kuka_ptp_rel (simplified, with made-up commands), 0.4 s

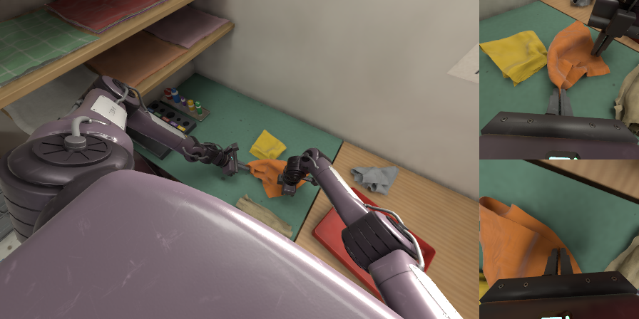R joints 48 -13 -74 25 -55 -36 -4, 478 60 16, 1 1 -100, -91 -41 -1, 5. L joints 54 56 -122 80 15 11 -116, 460 251 42, 47 -55 -69, -77 -64 -1, 2. Torso joints 913. Base. Head 35 59. Camera 112 41 807, 41 29 -86, 57 -82 0

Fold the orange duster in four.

R: PTP_REL {A1 0.12, A2 -0.10, A3 0.11, A4 -0.19, A5 -0.21, A6 -0.04, A7 -0.01}
R: GRIP(3.6)
L: GRIP(3.0)
